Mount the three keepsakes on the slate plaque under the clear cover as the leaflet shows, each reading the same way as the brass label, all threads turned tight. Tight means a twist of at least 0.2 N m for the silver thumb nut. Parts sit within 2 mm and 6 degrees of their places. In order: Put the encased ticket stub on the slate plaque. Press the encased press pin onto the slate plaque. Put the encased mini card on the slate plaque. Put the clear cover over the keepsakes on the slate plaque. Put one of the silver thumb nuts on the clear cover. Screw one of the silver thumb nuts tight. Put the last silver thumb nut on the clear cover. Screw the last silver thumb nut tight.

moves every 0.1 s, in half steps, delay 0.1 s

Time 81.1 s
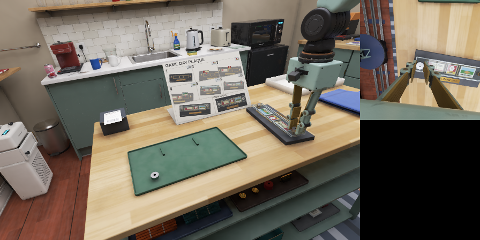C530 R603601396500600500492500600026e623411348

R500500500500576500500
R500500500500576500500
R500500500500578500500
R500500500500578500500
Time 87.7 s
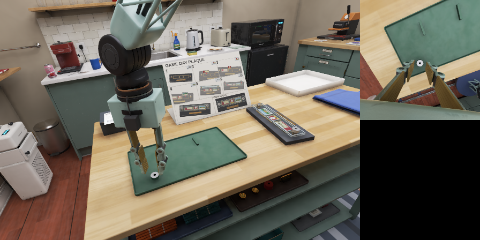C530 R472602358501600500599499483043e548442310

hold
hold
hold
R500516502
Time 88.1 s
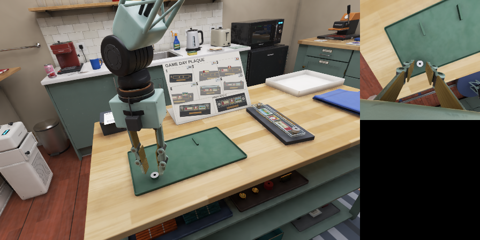C530 R472602358500600500599500483043e548442310

R498530501
R498536501
R500528500
R500514500
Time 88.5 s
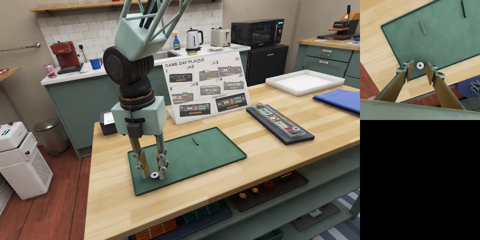C530 R471609358501600500599499483043e547447311

hold
hold
R500500500500500500472
hold
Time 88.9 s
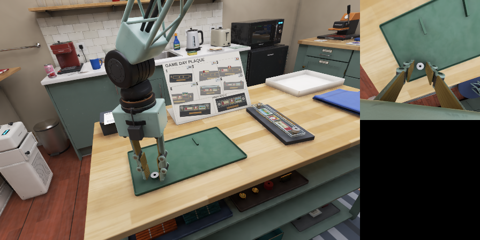C530 R471609358500600500599500483043e546447311

hold
hold
hold
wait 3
R500484500
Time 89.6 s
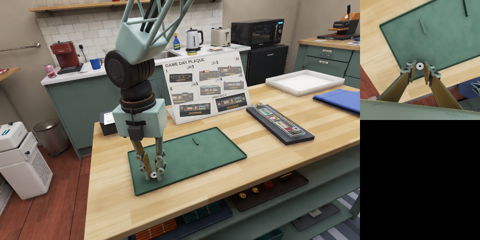C530 R471610358500600500599500483026e546447311

R501466502500498500500
R512440511500490500500
R525426523500476500500
R548430539498456500500
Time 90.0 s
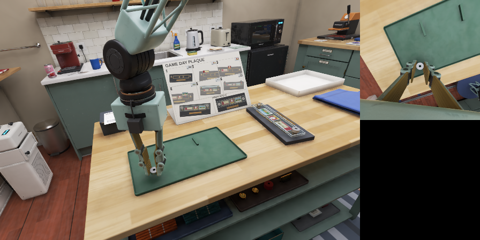C530 R473600360500600501599501489026e551438310

R567446555499440498500
R581470565497434497500
R582486567499436498500
R582496567500436498500
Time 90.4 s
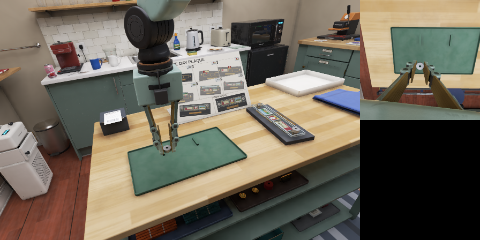C530 R488590372499600500594501534026e563430318

R582500567500434498500
R582500567500436498500
R582500567501436496500
R582498567503436497500
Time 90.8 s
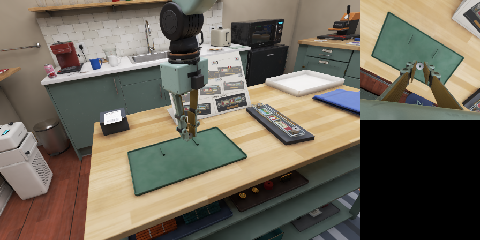C530 R506590387499600499566501575026e573428328

R582500567502436499500
R582500567502434499500
R582500567500434498500
R580498567500436498500
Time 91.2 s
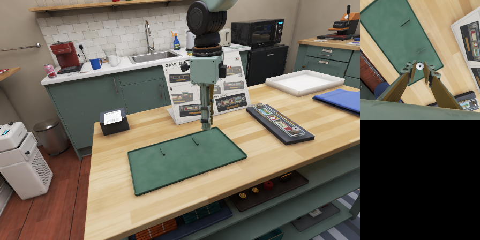C530 R524590402499600500521501598026e584427337

R582500567502436499500
R582500567502436499500
R582500567502436499500
R580500567500436498500
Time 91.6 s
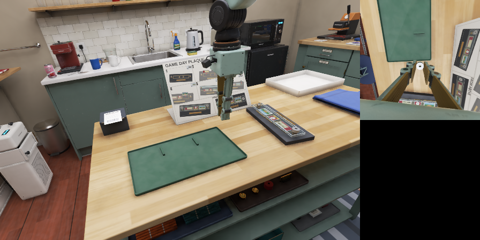C530 R542590417499600499471500596026e595427346

R580500567502436499500
R582500567502434499500
R582500567502434500500
R582500567502436500500
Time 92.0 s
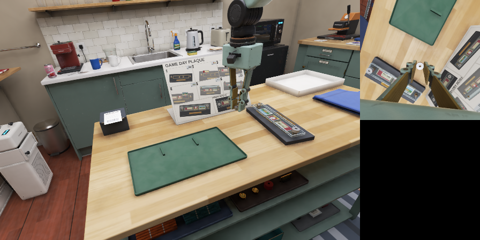C530 R561590432500600499428500570026e606430355

R582502567502436499500
R582502567502436499500
R582506567502440499500
R579510565502446499500
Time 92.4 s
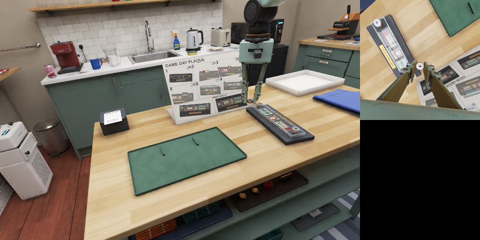C530 R579590447500600499404500527026e618434363

R561520552502464499500
R543528535502482499500
R520526517
R505520505
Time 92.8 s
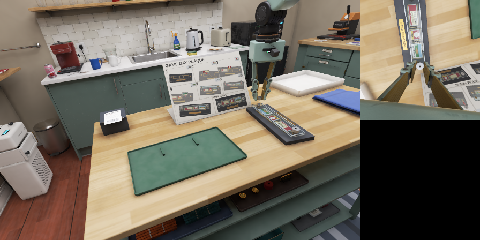C530 R591595457500600498400500503026e623441369

R499510498
hold
hold
hold
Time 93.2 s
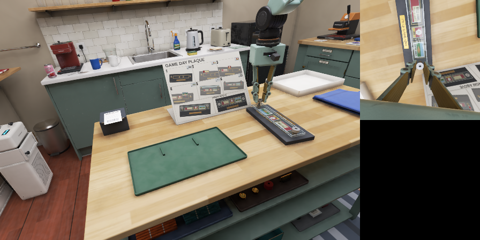C530 R591597457500600500400500504026e623441369

hold
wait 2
R498504500
R498506500
R498506500
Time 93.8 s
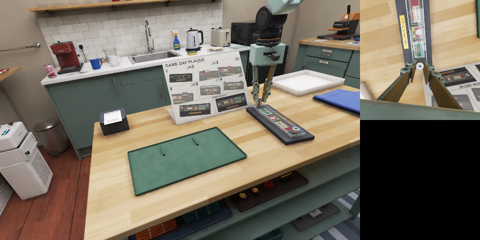C530 R591597457500600500400500504026e623442369

R500506500
R500508500
R500510500
R500508500
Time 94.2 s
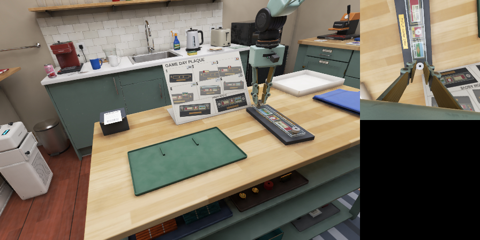C530 R591599457500600500400500504026e622443370

R500508500
hold
hold
hold
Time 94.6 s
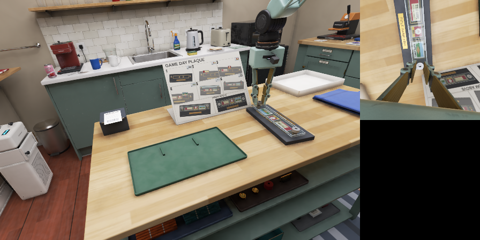C530 R591600457500600500400500504025e622443370

R500504500500534500500
R500504500500570500500
R500504500500582500500
R500504500500582500500
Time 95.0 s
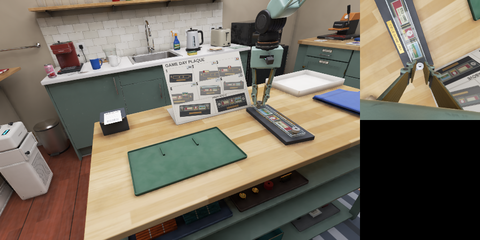C530 R591600457500600500410500544025e622443370

R500504500500582500500
R500504500500582500500
R500504500500582500500
R500502500500582500500
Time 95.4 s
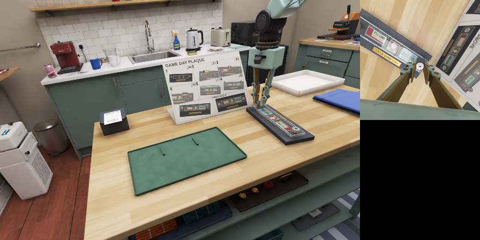C530 R591600457500600500453500589025e623443370

R502504500500582500500
R502504500500582500500
R502504500500580500500
R502504500500580500500
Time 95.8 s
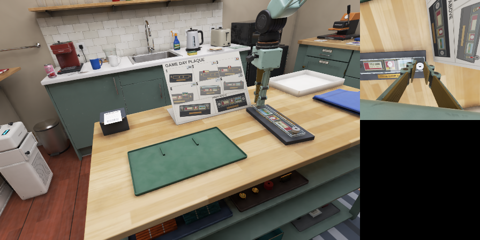C530 R591600457500600500514500599025e623443370

R502504500500582500500
R502504500500582500500
R502504500500580500500
R502504500500580500500
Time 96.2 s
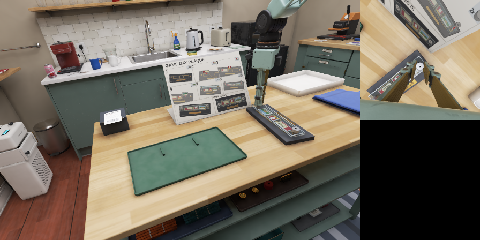C530 R591600457500600500570500572025e623443370

R502504500500582500500
R502504500498582500500
R502504499498582500500
R502502499500580500500
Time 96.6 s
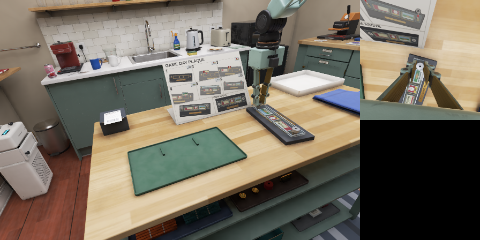C530 R591600457500600500599500517025e623443370

R502502499502580500500
R502504499500582500500
R502502499498582500500
R500502498498580500500
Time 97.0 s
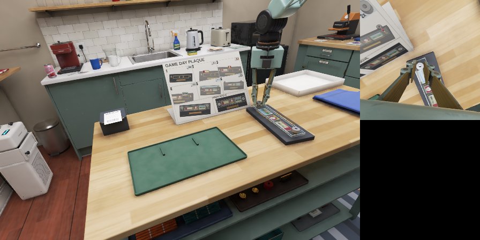C530 R591600457500600501590500456025e623442370

R500502498498580500500
R502502499500582500500
R502502499500582500500
R500502498498580500500
